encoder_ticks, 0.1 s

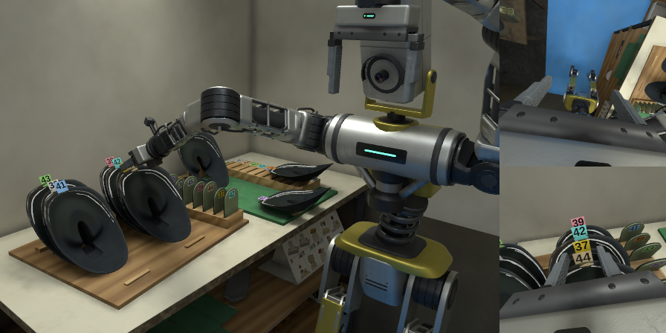R joints 110 11 109 107 147 24 -84, 269 -720 209, 10 -84 -53, -99 -11 0, 52. L joints 157 5 -131 55 158 -111 37, 395 84 531, 0 0 -100, 0 -100 0, 110. Torso joints 457. Base. Camera 1032 366 628, -74 -60 -31, -63 78 1
3300,2168,3287,3267,3720,2326,1087,52,3829,2110,554,2675,3841,784,2468,110,457,0,0,2048

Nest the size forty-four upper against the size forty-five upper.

3300,2168,3287,3266,3720,2326,1088,12,3829,2110,554,2675,3841,784,2468,110,457,0,0,2048
